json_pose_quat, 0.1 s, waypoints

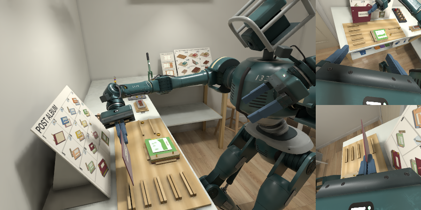R 632 -24 928, 6 81 -58, 96 -20 -18, 1. L 326 198 1065, 56 -50 -66, -63 -77 4, 110. Base. Camera 737 539 1269, -36 -86 -36, -91 40 -4
{"right": {"position": [0.632, -0.024, 0.928], "rotation": [0.348, -0.716, -0.527, -0.297], "gripper": 0.001}, "left": {"position": [0.326, 0.198, 1.065], "rotation": [0.155, 0.860, -0.299, 0.382], "gripper": 0.110}, "base": [0.000, 0.000, 0.000]}

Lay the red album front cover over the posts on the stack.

{"right": {"position": [0.616, -0.088, 0.928], "rotation": [0.402, -0.746, -0.480, -0.227], "gripper": 0.000}, "left": {"position": [0.326, 0.198, 1.066]}, "base": [0.000, 0.000, 0.001]}
